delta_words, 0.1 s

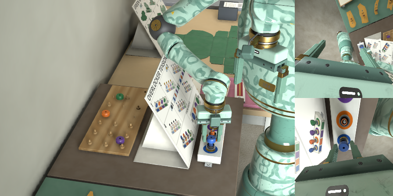R 213 1002 1348, -1 100 0, 100 1 5, 38. L 264 612 1025, 0 100 0, -66 0 75, 110. Base. Camera 1080, 0 53 85, 100 1 0

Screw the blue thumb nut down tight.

R right 1 cw 19 close 17 L right 0 B500500500
